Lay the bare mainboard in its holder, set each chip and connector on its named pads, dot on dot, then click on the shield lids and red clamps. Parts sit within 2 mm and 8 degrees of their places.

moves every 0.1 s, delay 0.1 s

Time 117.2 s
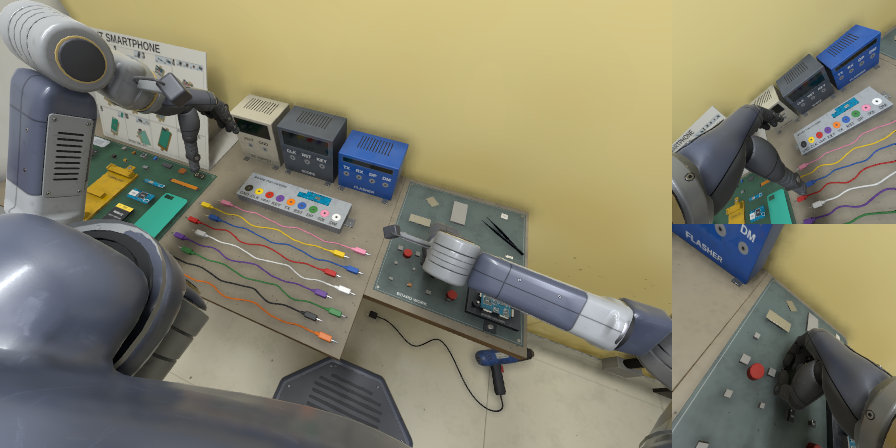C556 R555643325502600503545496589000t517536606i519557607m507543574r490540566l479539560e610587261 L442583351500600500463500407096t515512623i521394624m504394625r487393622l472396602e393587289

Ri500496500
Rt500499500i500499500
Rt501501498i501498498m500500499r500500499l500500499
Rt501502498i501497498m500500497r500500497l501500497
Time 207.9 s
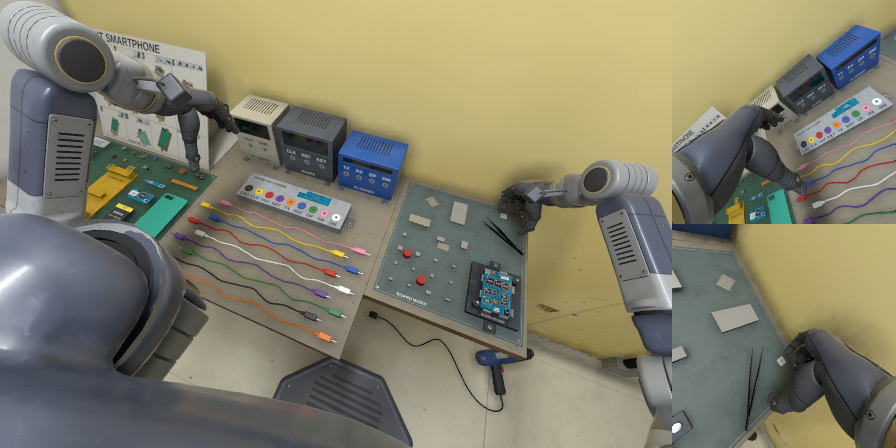C556 R608634346503599487494513599045t514505622i515588622m506544574r490540566l478539560e610596251 L442583350500600500463500407096t515512623i521394624m504394625r487393622l472396602e393587289

R501500499498509501500
R501499499499506501500
R500499499500504501500
hold
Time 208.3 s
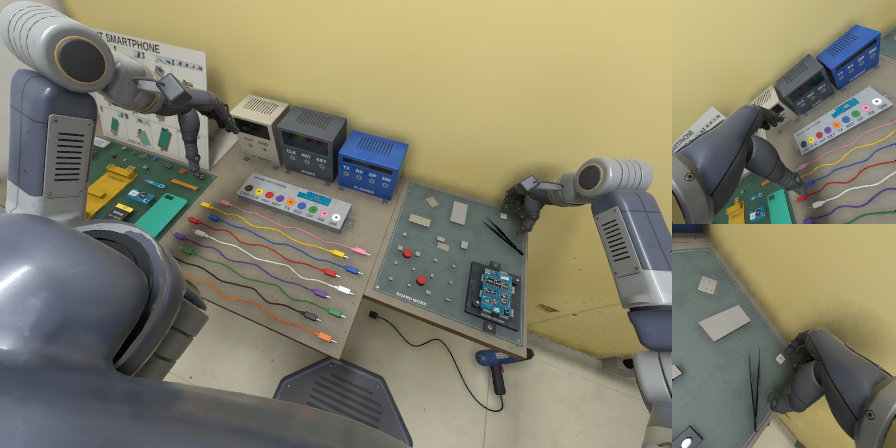C556 R609634346499599484506516599045t514505622i515588622m506544574r490540566l478539560e610596252 L442583350500600500463500407096t515512623i521394624m504394625r487393622l472396602e393587289

hold
R501503498502500500500
R501507497504500500500
R501507497503500500500
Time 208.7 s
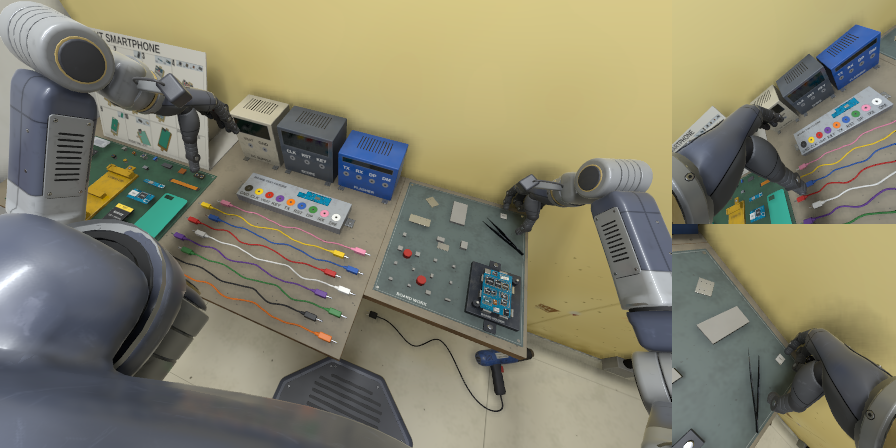C556 R609635345499599486507514599045t514505622i515588622m506544574r490540566l478539560e609598250 L442583350500600500463500407096t515512623i521394624m504394625r487393622l472396602e393587289

R500505498502500500500
R500504499
R500502499501500500500
R500500498
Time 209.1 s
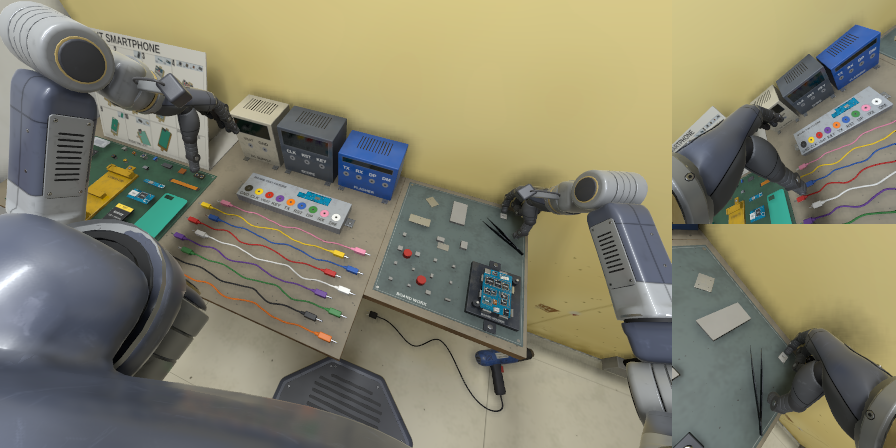C556 R609638345499599489507511599045t514505622i515588622m506544574r490540566l478539560e608600249 L442583350500600500463500407096t515512623i521394624m504394625r487393622l472396602e393587289

R500500496
R500500493e502499495
R500500492
R499499491
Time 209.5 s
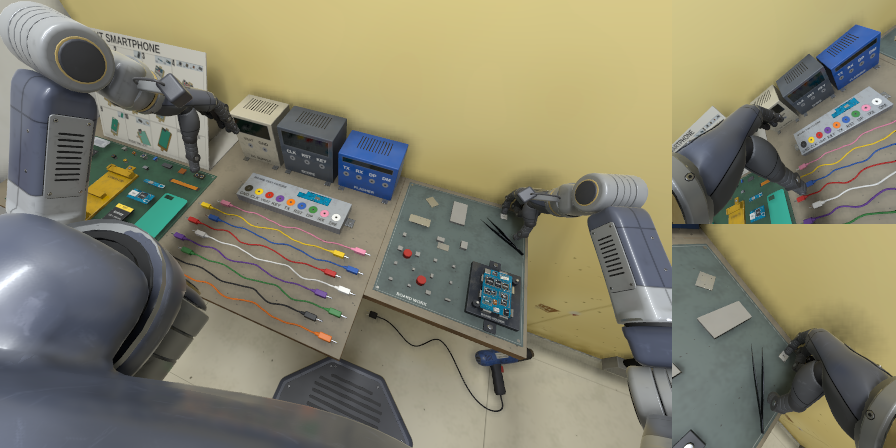C556 R609638343499599489508511599046t514505622i515588622m506544574r490540566l478539560e609600246 L442583350500600500463500407096t515512623i521394624m504394625r487393622l472396602e393588289

R499499491
R500500493
R500500496
R500499499
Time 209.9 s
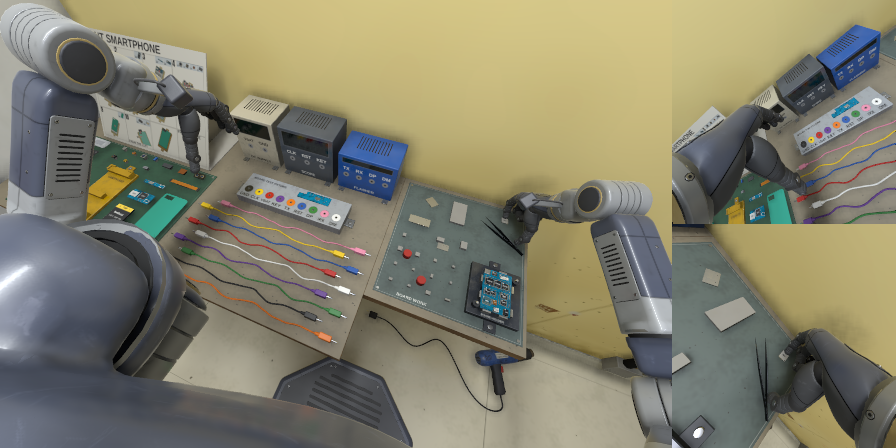C556 R609638341499599489507511599046t514505622i515588622m506544574r490540566l478539560e609602244 L442583350500600500463500407096t515512623i521394624m504394625r487393622l472396602e393588289

R500498500
R500495500
R501492500
hold
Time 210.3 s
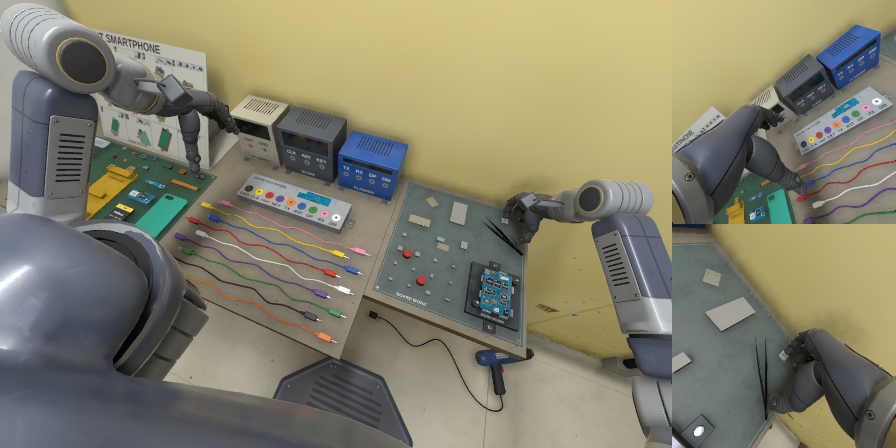C556 R609637341499599489507511599046t514505622i515588622m506544574r490540566l478539560e609601245 L442583351500600500463500407096t515512623i521394624m504394625r487393622l472396602e393588289

R500498499
hold
hold
R500495502502500500500t501504495i500492487e502503503
R501490506504500499500t502511486i501488485
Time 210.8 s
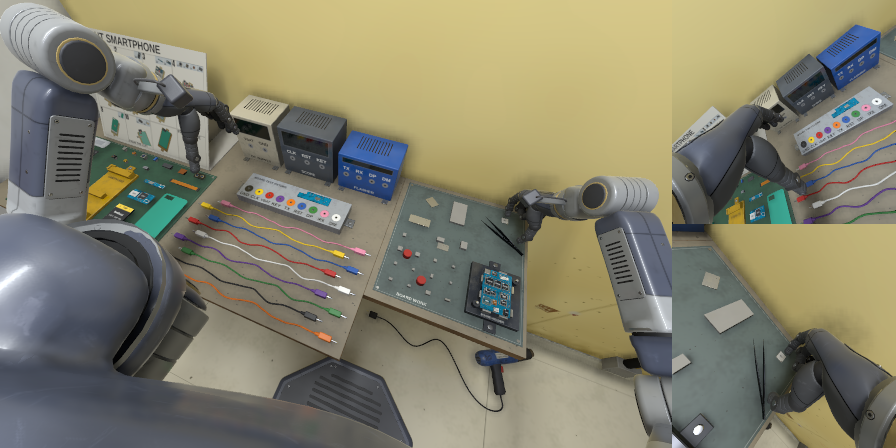C556 R609635341499599489507511599045t514506622i515588622m506544574r490540566l478539560e610601245 L442583350500600500463500407096t515512623i521394624m504394625r487393622l472396602e393588290

R501484511507501499500t502512486i501490488
R502478514508501499500t502510490i502490496
R502479512507501500500t501509496i501493499
R501482508505500500500t501505499i501495500
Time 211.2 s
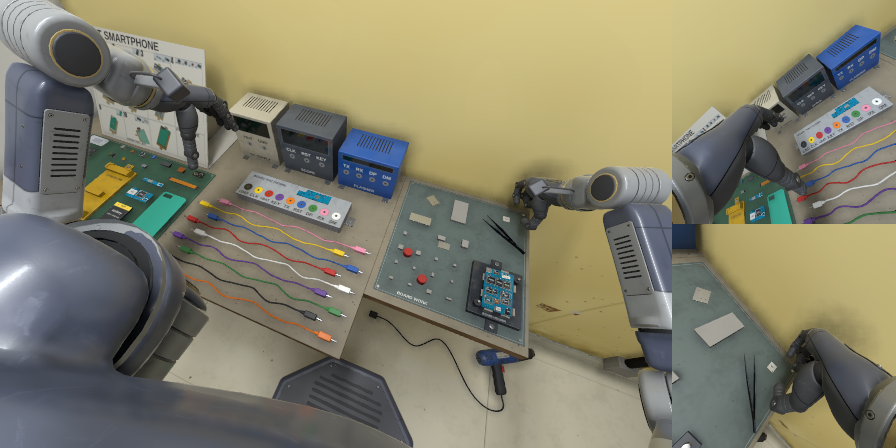C556 R609626347500600499508501600024t516519607i517572608m506544574r490540566l478539560e610598247 L442581350500600500463500407096t515512623i521394624m504394625r487393622l472396602e393586290

R501488504503500500500i500495500
R500493501
R500497499
Rt500503500i500499500
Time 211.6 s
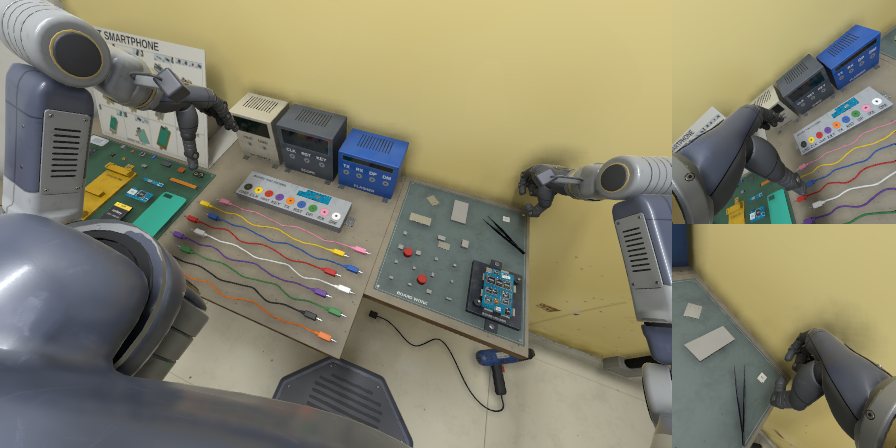C556 R610622349500600503509497600017t517523607i517567608m506544574r490540566l478539560e611597248 L442582350500600500463500407096t515512623i521394624m504394625r487393622l472396602e393586290

hold
Rt500504500
Rt500502499i501496499m500500499r500500499l501500499
Rt500500499i500499499m501500500r499500500l501500500
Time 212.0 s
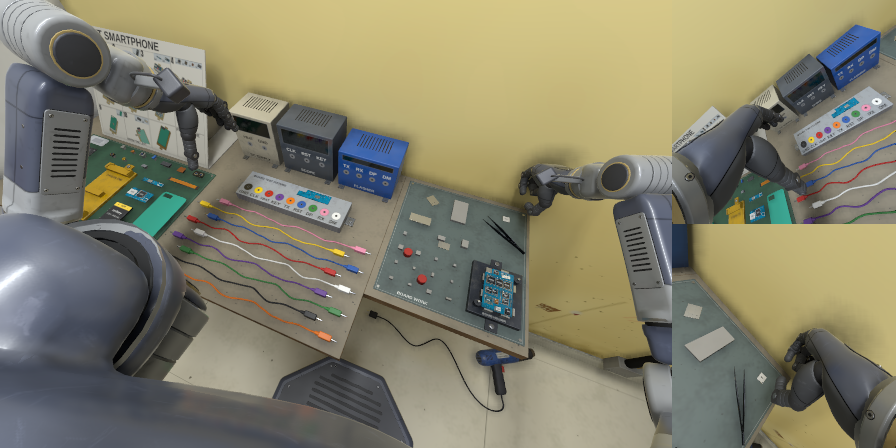C556 R610622349500600503509497600013t517527607i517566608m506544574r490540566l478539560e611597248 L442582350500600500463500407096t515512623i521394624m504394625r487393622l472396602e393586290

R500499499t501500500i500501500m500500501r500500501
Rm500500501r500500501
hold
R500501499
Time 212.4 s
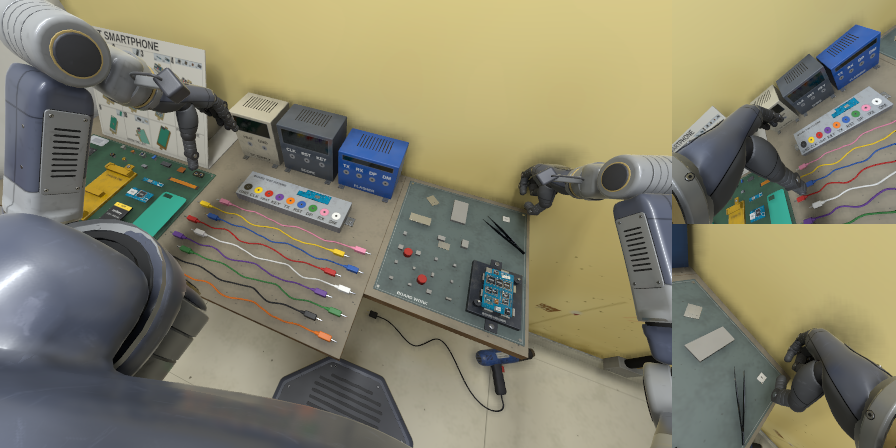C556 R610622349500600503509497600013t518527607i517567608m506543575r490540566l479539560e611597248 L442582350500600500463500407096t515512623i521394624m504394625r487393622l472396602e393586290

R500514499
R500529498
R500533498e493512493
R500529499
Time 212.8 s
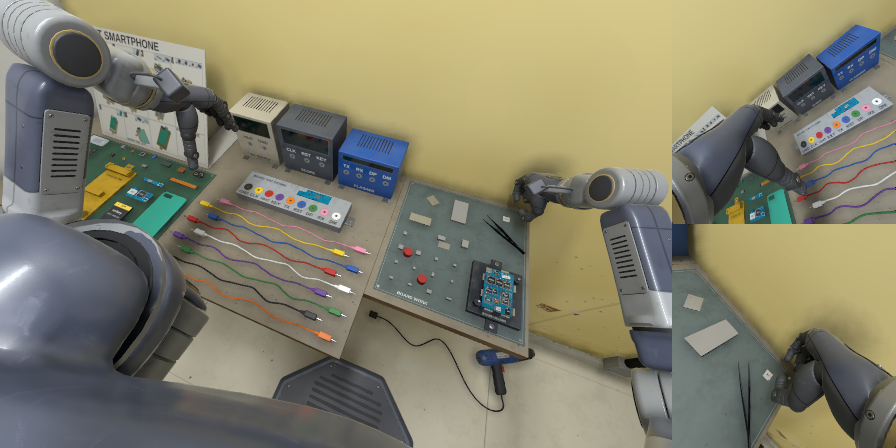C556 R610632349500600503509497600013t518527607i517567608m506543575r490540566l479539560e608602246 L442582350500600500463500407096t515512623i521394624m504394625r487393622l472396602e393586290

R500523499
R499519499
R500513500
R500508500
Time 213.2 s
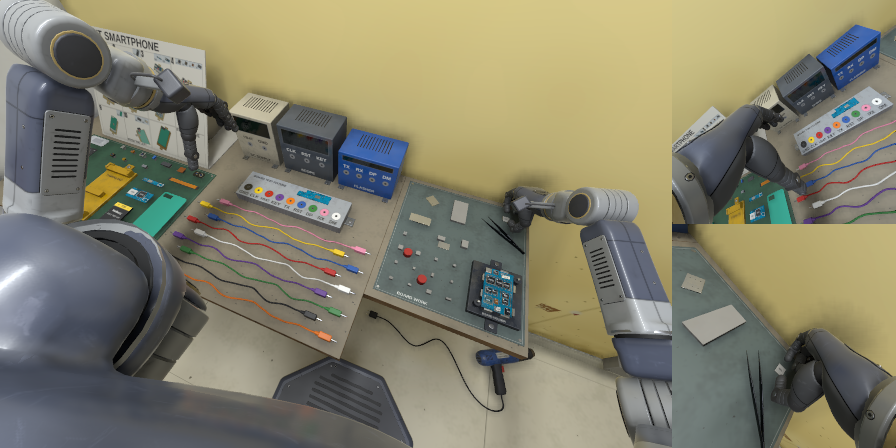C556 R610641349500600503509497600013t518527607i517567608m506543575r490540566l479539560e606605245 L442582350500600500463500407096t515512623i521394624m504394625r487393622l472396602e393586290

hold
R500501499
hold
Rt499500500
Rt499503500i500497500
Rt500505500i501495500
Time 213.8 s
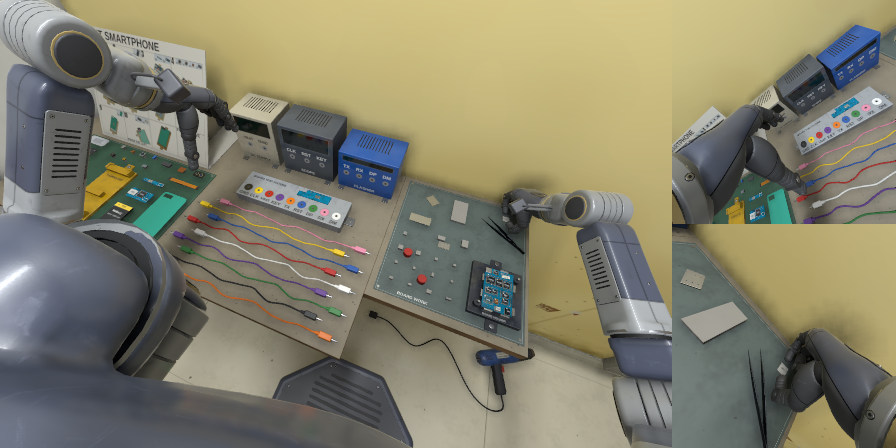C556 R610642349500600503509497600012t517528606i517566608m506543575r490540566l479539560e606605245 L442582351500600500463500407096t515512623i521394624m504394625r487393622l472396602e393586290

hold
Ri500495500
Ri500495500
Rt500501500i500495500
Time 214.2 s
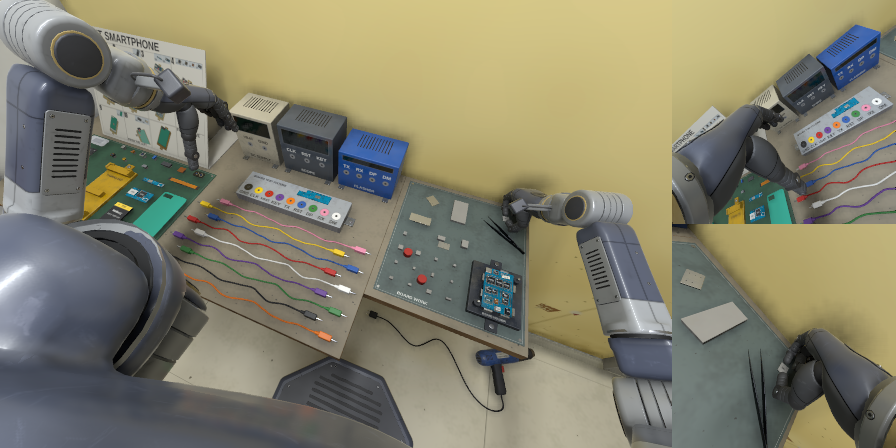C556 R610642349500600503509497600005t517532606i518560608m506543575r490540566l479539560e606605245 L442582351500600500463500407096t515512623i521394624m504394625r487393622l472396602e393586290

Rt500502500i501495500
Rt500500499i500499499m500500499r500500499
R500501498t500503498i500497498m500500497r500500497l500500498
Rl500500497
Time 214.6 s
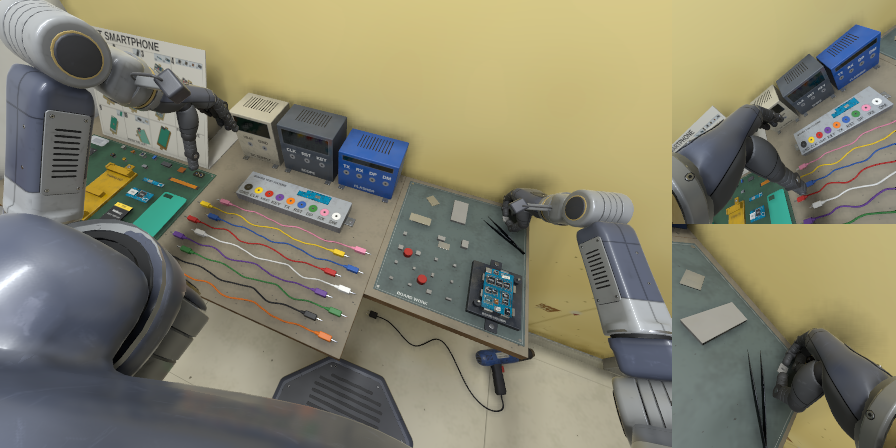C556 R610642349500600503509497600004t517532606i518559607m506543573r490540565l479539559e606605245 L442582351500600500463500407096t515512623i521394624m504394625r487393622l472396602e393586290

R500500498i501496499m500500497r500500497
R500497498m500500497r500500497l501500497
R500493498i501495498m500500497r500500497
R499486498500498500500m500500497r500500497l501501498
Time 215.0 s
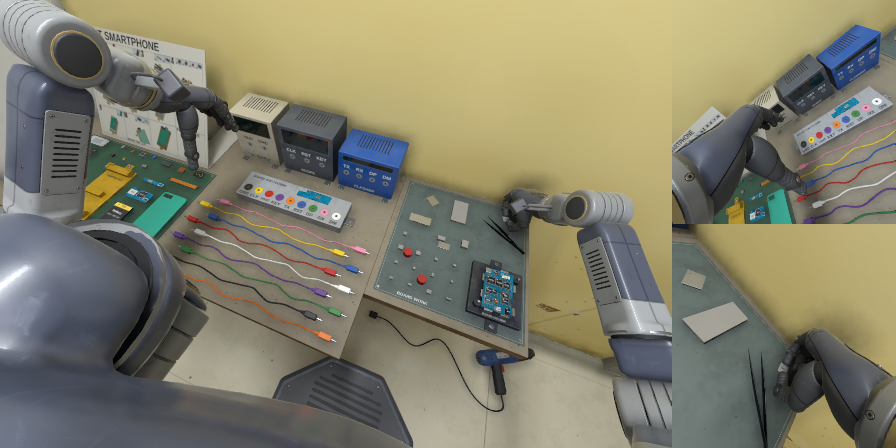C556 R609641349500600503509497600004t517533606i518560608m506544569r490540561l479539555e606605245 L442582351500600500463500407096t515512623i521394624m504394625r487393622l472396602e393586290

R498482496500495500500m500500497r500500497l500501498
R497484492501490500500
R494488489501485500500m500500497r500501498l500501498
R492494485500480500500e507495493
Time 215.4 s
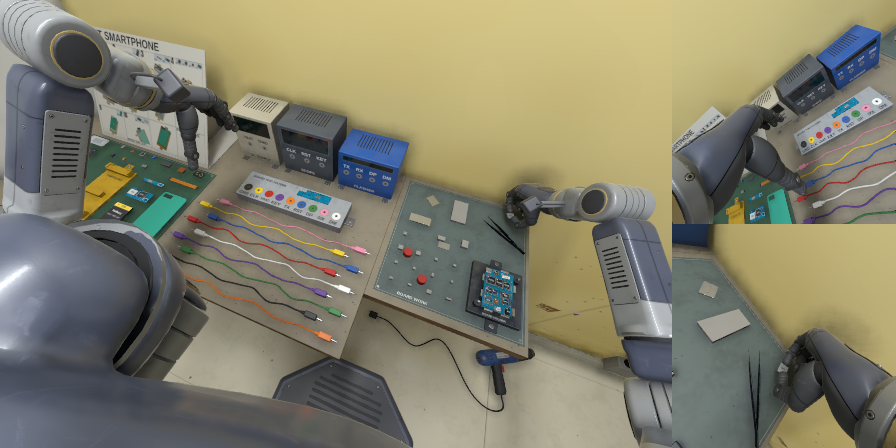C556 R608634346500600504494496600004t517533606i518560608m506544566r490540559l479540553e608603243 L442582350500600500463500407096t515512623i521394624m504394625r487393622l472396602e393586290

R490498481499474500500
R488499478500468500500m500501499r499501499
R486499475500463501500
R484499471500459501500
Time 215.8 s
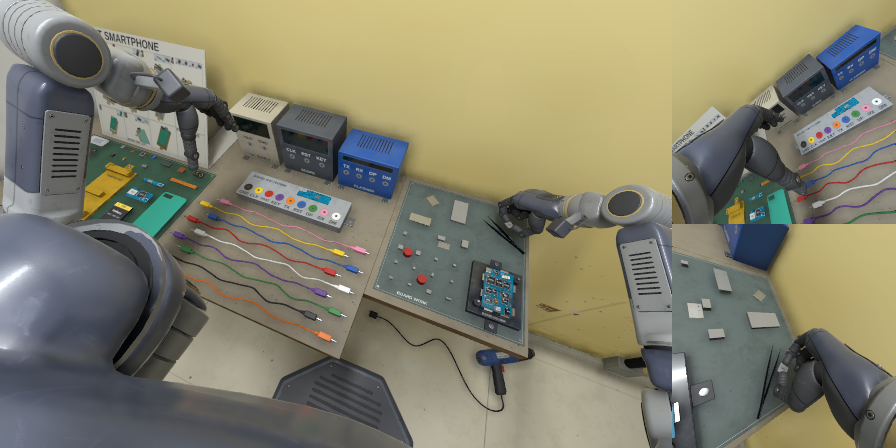C556 R602634337499600503449497586004t517533606i518560608m506544564r490541558l479541552e610602240 L442582351500600500463500407096t515512623i521394624m504394625r487393622l472396602e393586290

R482499469500455500500
R482500468500453500500e506488509
R481500468499453500500
R481499467499453500500
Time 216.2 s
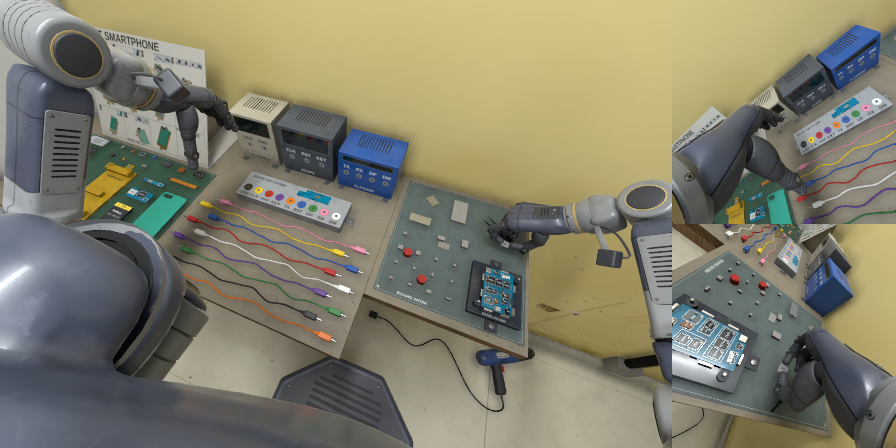C556 R594634323498600502406497534004t517533606i518560608m506544564r490541558l479541552e612598243 L442582351500600500463500407096t515512623i521394624m504394625r487393622l472396602e393586290

R481500467499452500500
R481500468499453500500e507481514
R481499469499453500500e514467513
R483499470499456500500e515460513
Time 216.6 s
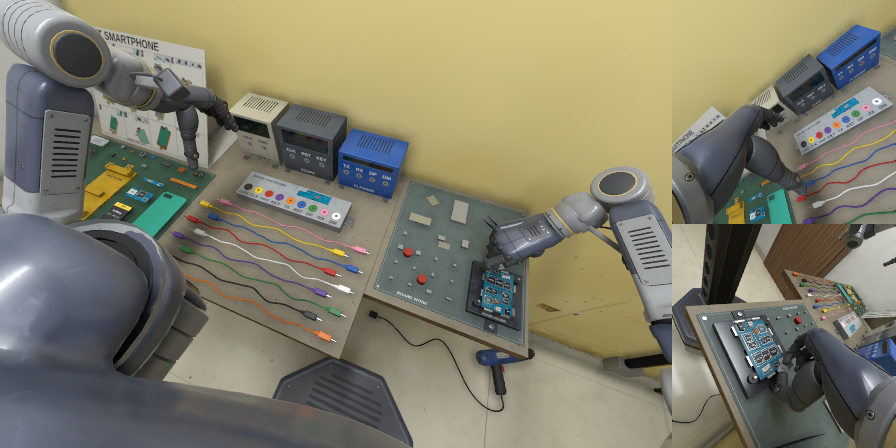C556 R586633309497600500407497463004t517533606i518560608m506545564r490541558l479541552e615590248 L442582350500600500463500407096t515512623i521394624m504394625r487393622l472396602e393586290

R484500471499460500500e512459514
R486500475499465500500e508461515
R488500479500470500500e504463516
R491501483500476500500e501470514
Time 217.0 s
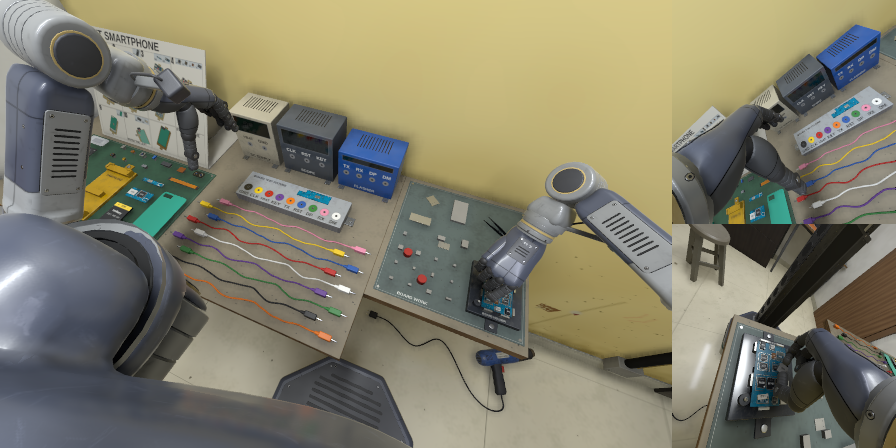C556 R580633299498600498440497420004t517533606i518560608m506545564r490541558l479541552e620573254 L442582350500600500463500407096t515512623i521394624m504394625r487393622l472396602e393586290

R493501486499481500500e499479511
R496501490499487500500e498489508
R497502494500493500500
R499502497500497500500
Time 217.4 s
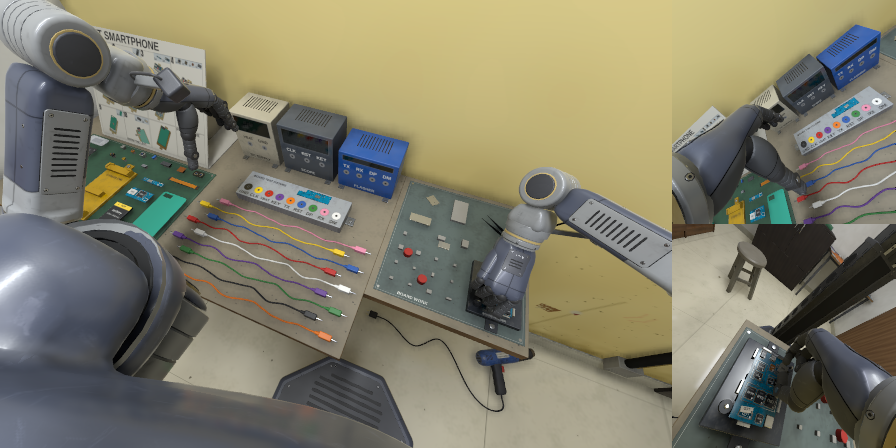C556 R578634294498600497458497410004t517533606i518560608m506545564r490541558l479541552e619567257 L442582351500600500463500407096t515512623i521394624m504394625r487393622l472396602e393586290

R500501498
hold
R500500499
hold
R500500499
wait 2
R500501500500492500500
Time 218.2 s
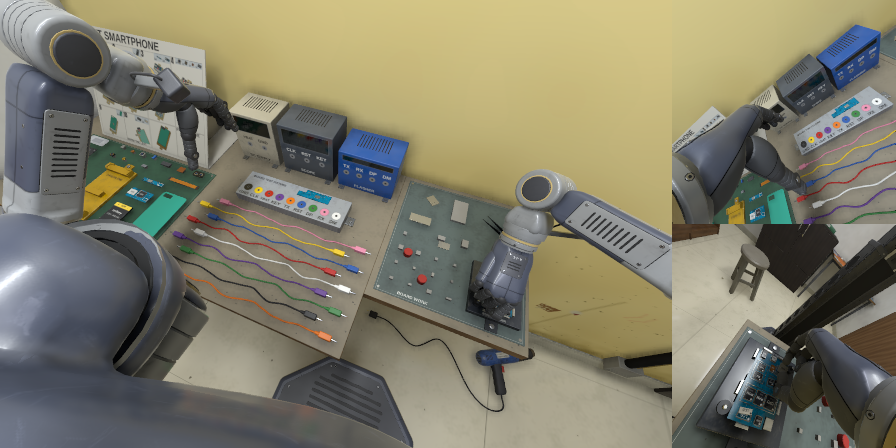C556 R577634294498600497458496409004t517533606i518560608m506545564r490541558l479541552e619567257 L442582351500600500463500407096t515512623i521394624m504394625r487393622l472396602e393586290

R501502501500486500500e494492513
R500502500500490500500e495487512
R500501500
hold
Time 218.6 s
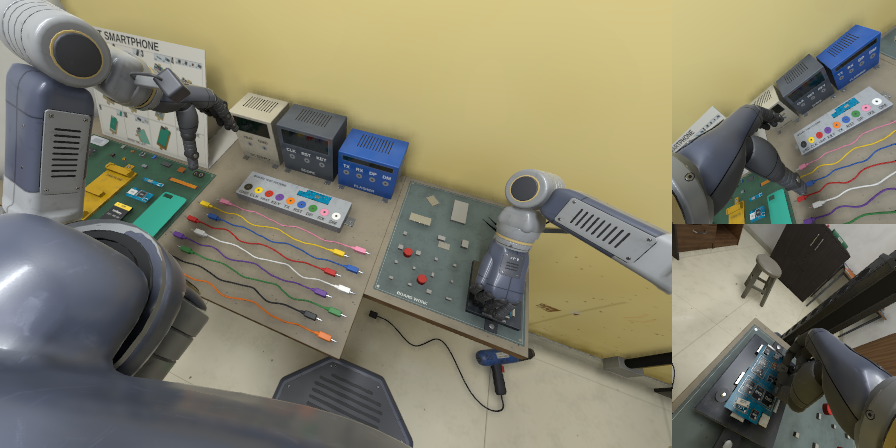C556 R578635294499600496471496404004t517533606i518560608m506545564r490541558l479541552e617564261 L442582350500600500463500407096t515512623i521394624m504394625r487393622l472396602e393586290

R501500499501500500500
hold
Rt501502499r500501500
Ri501496498
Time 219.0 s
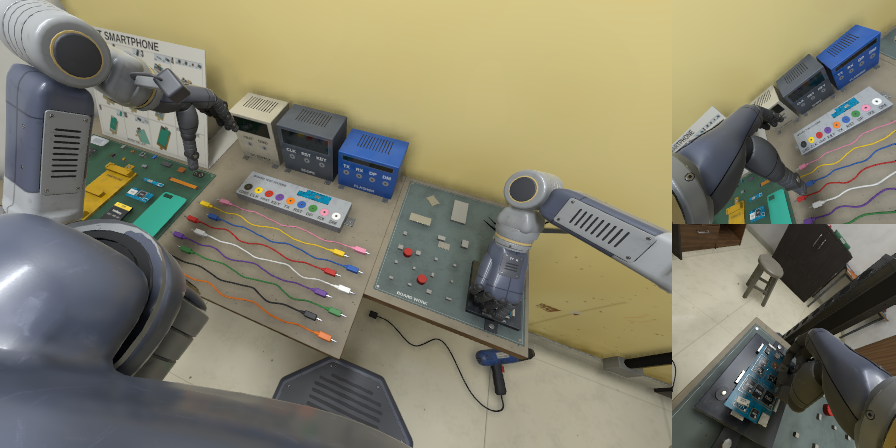C556 R578636295499600497471497404004t517533606i518560608m506545564r490541558l479541552e617564261 L442582350500600500463500407096t515512623i521394624m504394625r487393622l472396602e393586290

Rt500501500i500499500
Rt499499500i500501500r500499500
Rt499498500i499503500r500499500
Rt500497500
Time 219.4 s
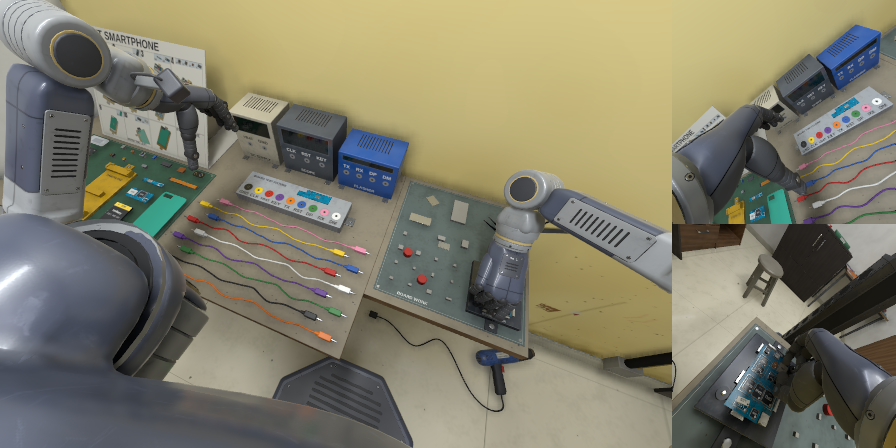C556 R578636295499600497471497404005t518532606i518560608m506545564r490541558l479541552e617564261 L442582350500600500463500407096t515512623i521394624m504394625r487393622l472396602e393586290

Rt500499500i499503500m500499504r500500502l500499502
Ri500502500m500499507r500498503
Rm500499507r500499506l500499505
R500499498m500500505
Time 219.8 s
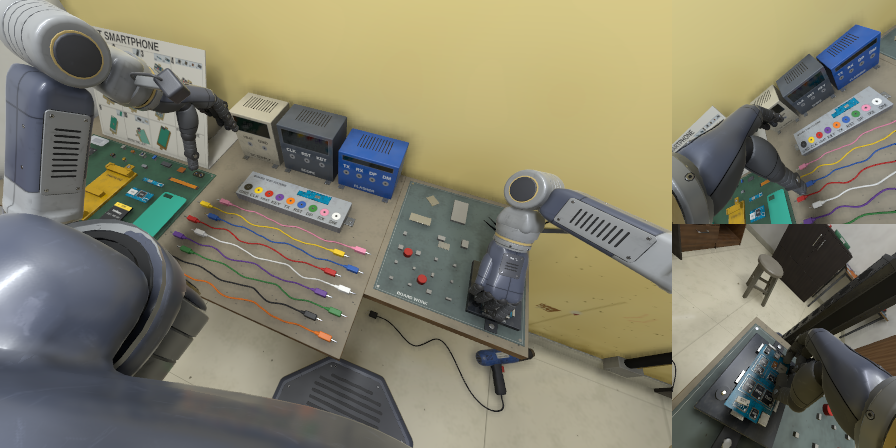C556 R578636295499600497471497404008t517531606i518563608m506543569r490540560l478540554e617564261 L442582351500600500463500407096t515512623i521394624m504394625r487393622l472396602e393586290

R500497498m500500503l501499504
R500493499m500500502r500500502e499494503
R500489501500504500500r500500502
R500486502500508500500m500500501l500500501
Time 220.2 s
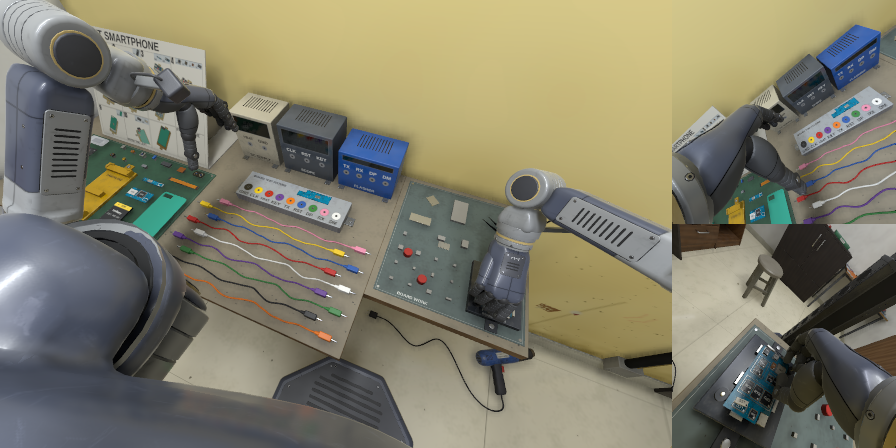C556 R578633295499600497471497404008t517531606i518564608m506543573r490540565l479539559e618562260 L442582350500600500463500407096t515512623i521394624m504394625r487393622l472396602e393586290

R499487505500516500500
R499490508500524500500e505498491
R498494511501532500500e507501486
R498496513501538499500e508504483
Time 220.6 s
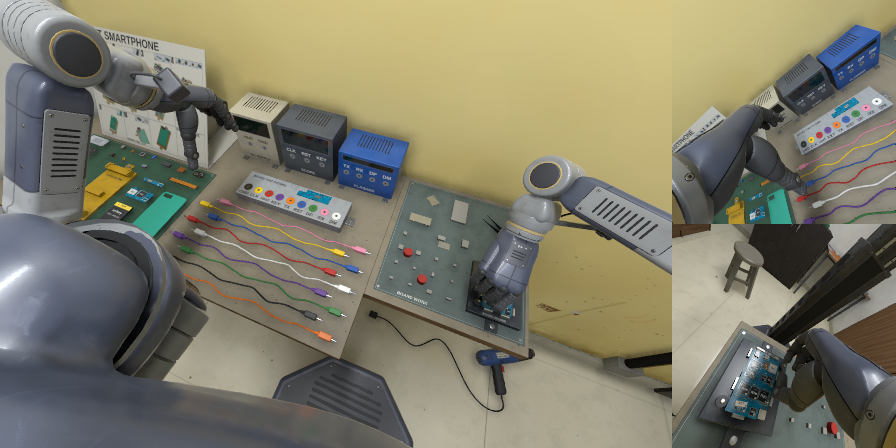C556 R577629298498600498444497417008t517531606i518564608m506543574r490540566l479539559e620561256 L442582351500600500463500407096t515512623i521394624m504394625r487393622l472396602e393586290

R498497514501541499500e509505479
R497496514501542500500e510502475
R497496514501542500500e509502475
R497497513500541499500e508500475
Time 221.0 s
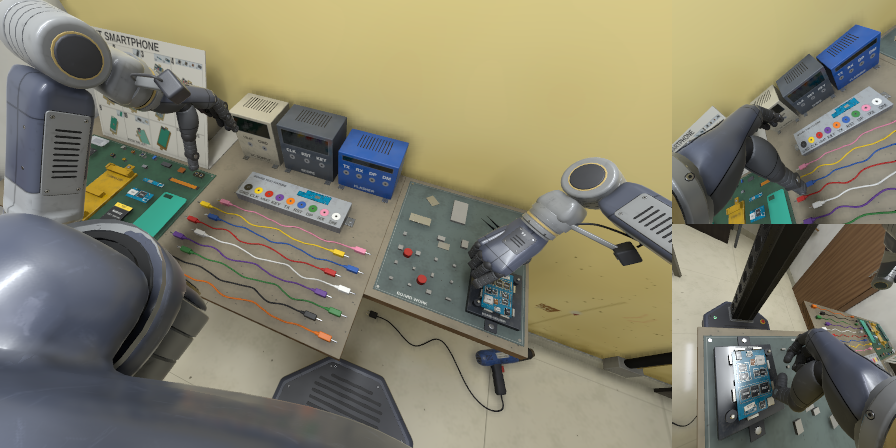C556 R576627305499600500406499466008t517531606i518564608m506543574r490540566l479539559e624562246 L442582350500600500463500407096t515512623i521394624m504394625r487393622l472396602e393586290

R497498511500535500500e506499479
R498499509501527500500e504497485
R499500506501519499500e502498491
R500501503500511500500
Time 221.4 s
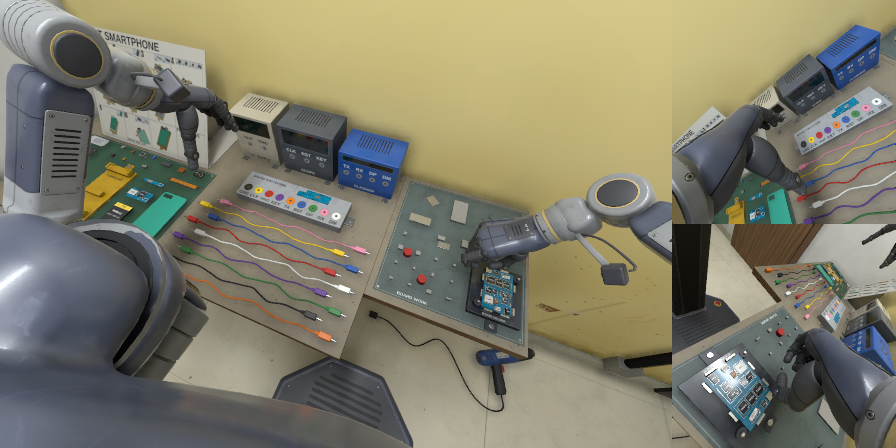C556 R575627310500600500401500514008t517531606i518564608m506543574r490540566l479539559e626561239 L442582351500600500463500407096t515512623i521394624m504394625r487393622l472396602e393586290

R500501501500505500500
R500501499
R500501499
hold
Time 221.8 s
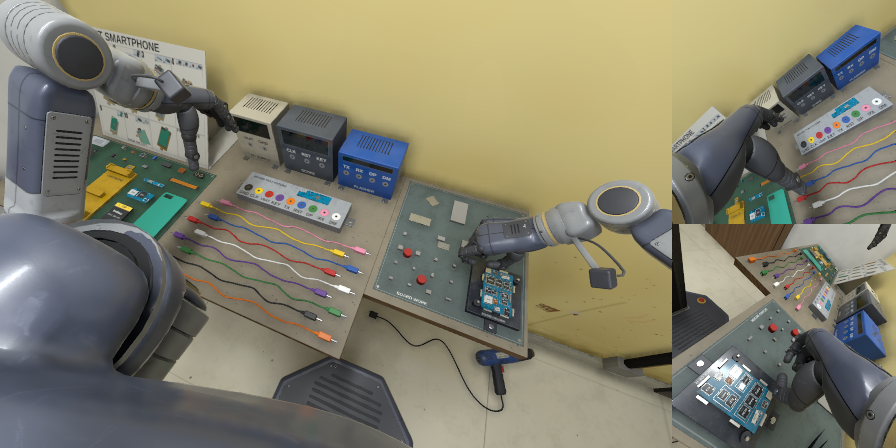C556 R575628311500600500402500521008t517531606i518564608m506543574r490540566l479539559e626562238 L442582351500600500463500407096t515512623i521394624m504394625r487393622l472396602e393587290

hold
hold
R500498499
R500496499
R500496499
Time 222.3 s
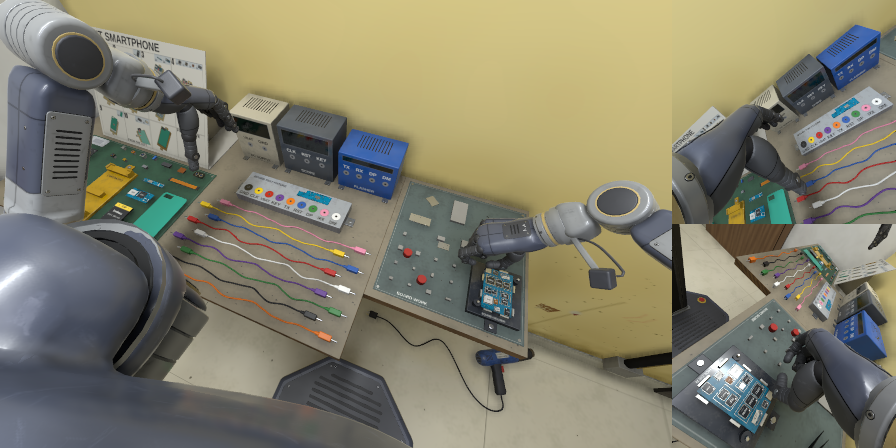C556 R575627311500600500402500521008t517531606i518564608m506543574r490540566l479539559e626562238 L442582351500600500463500407096t515512623i521394624m504394625r487393622l472396602e393587290

R500496499
hold
hold
hold
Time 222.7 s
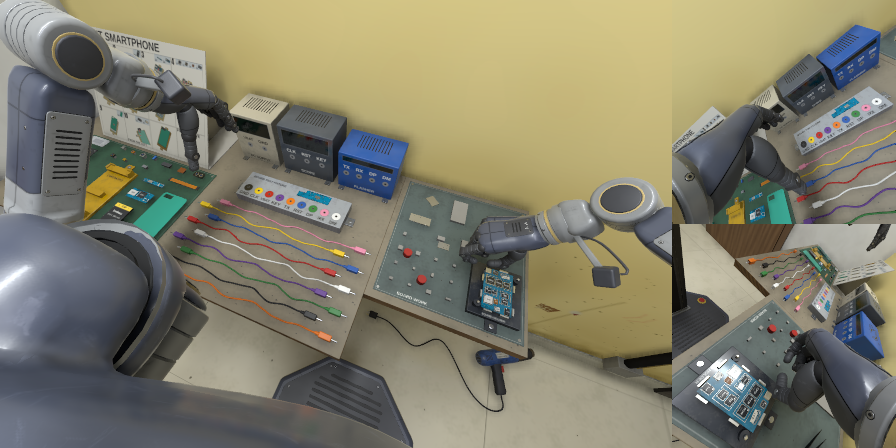C556 R575626311500600500402500521008t517531606i518564608m506543574r490540566l479539559e626561238 L442582351500600500463500407096t515512623i521394624m504394625r487393622l472396602e393587290

Rt504501501i499502501m500500501
Rt524513502i498519508m499501514r500499504l500500501
Rt542531495i499549507m497530546r498509534l500499513
Rt543547482i506566493m497582544r494550554l493522540
Rt522554470i510556482m499601514r492595533l481564537
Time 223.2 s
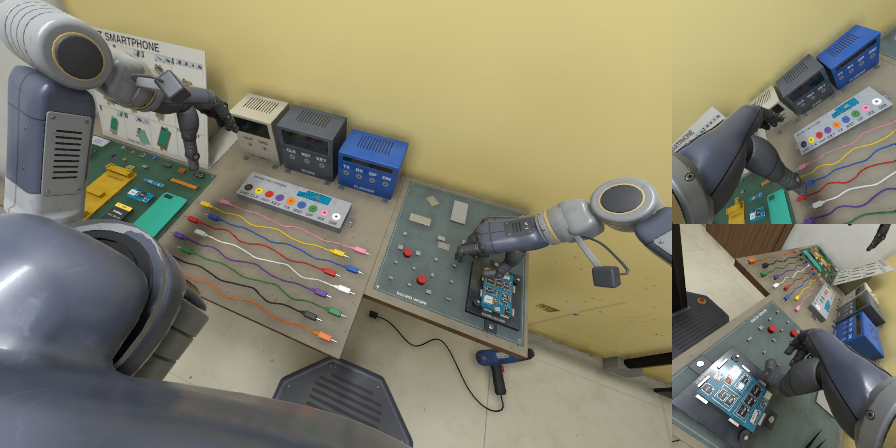C556 R575626311500600500402500521019t559558604i517611616m504572621r488549602l479539577e626561238 L442582351500600500463500407096t515512623i521394624m504394625r487393622l472396602e393587290

Rt499545470i509531482m501576486r493595497l479578513
Rt486529480i505512490m501532482r498557477l487559489
Rt490512492i501500501m500507494l497523487
Rt496496503i494477519m499481511r501495503
